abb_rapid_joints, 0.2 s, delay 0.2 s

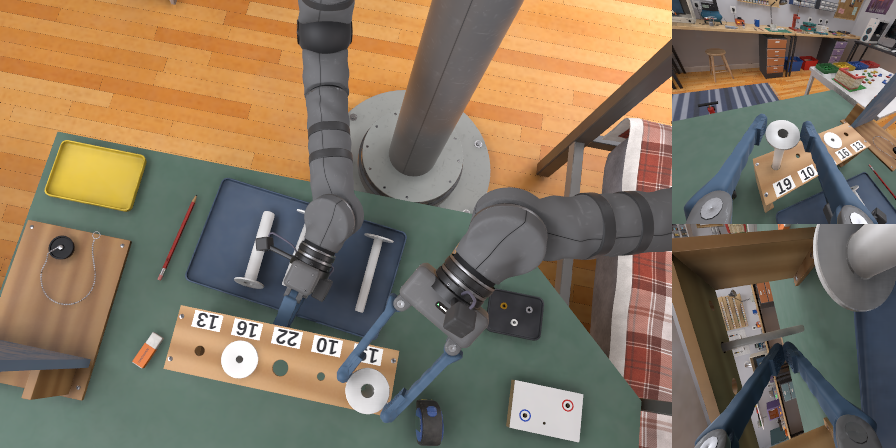R joints 4 3 -13 88 -48 -39 -14, 654 -255 67, 93 -28 -24, -23 7 -97, 0. L joints 64 19 -75 98 31 -62 -107, 675 -98 304, 78 -48 -40, -53 -85 -2, 53. Camera 647 -154 979, -24 -3 -97, -16 99 1
T_ROB_R: MoveAbsJ [4.3,3.4,-13.1,87.6,-48.0,-38.5,-14.3], vmax, fine, tool0;
T_ROB_R: g_MoveTo 0.0;
T_ROB_L: MoveAbsJ [63.8,18.9,-75.1,98.3,31.4,-62.1,-107.1], vmax, fine, tool0;
T_ROB_L: g_MoveTo 53.4;

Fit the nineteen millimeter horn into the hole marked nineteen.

T_ROB_R: g_MoveTo 0.5;
T_ROB_L: MoveAbsJ [57.1,18.0,-76.7,93.3,20.6,-54.6,-106.9], vmax, fine, tool0;
T_ROB_L: g_MoveTo 44.0;
